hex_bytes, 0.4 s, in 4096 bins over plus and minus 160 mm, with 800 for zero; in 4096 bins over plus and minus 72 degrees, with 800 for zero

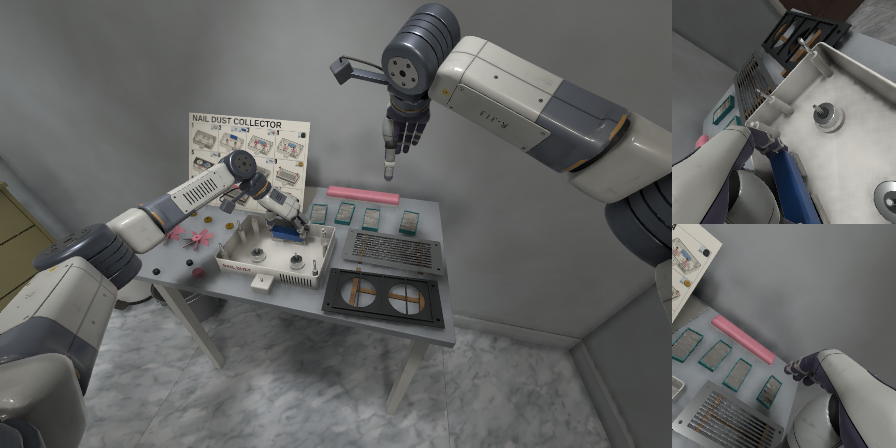R 111 239 480, 0 100 0, 23 0 97, 96, tips 15 -12 123, 21 106 124, 4 106 125, -13 107 122, -28 104 102. L -139 496 552, -1 98 17, -97 -5 22, 84, tips 15 2 125, 24 -97 126, 6 -97 126, -10 -42 56, -22 -42 51. Base. Head 13 40. Camera 540, 0 65 76, 100 0 0

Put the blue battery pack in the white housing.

8008008008008008000008008008008008008008008008008008008008008008007F880084481584E7FA477800800800800800800800800800800800800800800800800800800800800
